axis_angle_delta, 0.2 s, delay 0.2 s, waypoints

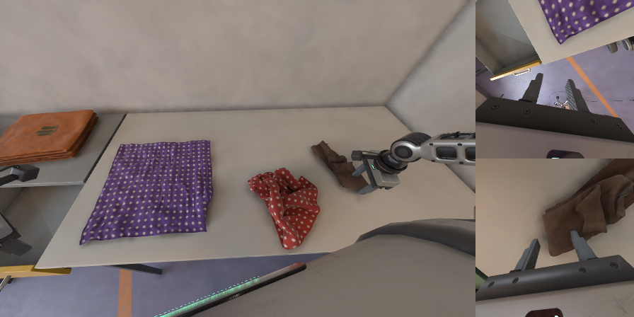R 265 -523 835, 9 -4 -100, 92 -39 10, 61. L 318 386 983, 0 30 -96, -77 -61 -18, 45. Base. Head -17 52. Camera 112 -22 1342, 59 -18 -78, -30 -96 0

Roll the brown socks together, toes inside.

right position: 0.1 0.0 -1.7; rotation: -0.04 -0.03 1.00 0.8
left position: 0.0 0.0 0.0
base: 0.0 0.0 0.0
head: 0.3 -0.1
